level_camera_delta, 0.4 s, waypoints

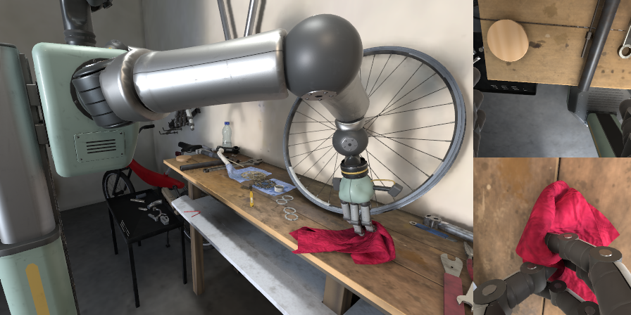R 328 339 555, 27 96 -1, -67 18 -72, 0, tips 0 -3 142, 23 -4 143, 0 14 150, -23 -16 138. L -266 190 1275, 0 100 0, 59 0 -81, 126, tips 0 76 145, 23 -74 147, 0 -74 147, -23 -74 147. Camera 404, 0 27 96, 100 -1 0

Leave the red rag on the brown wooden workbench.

R503429433496493498500t500523484i500492496m500471488r500500500 L499500500500500500500
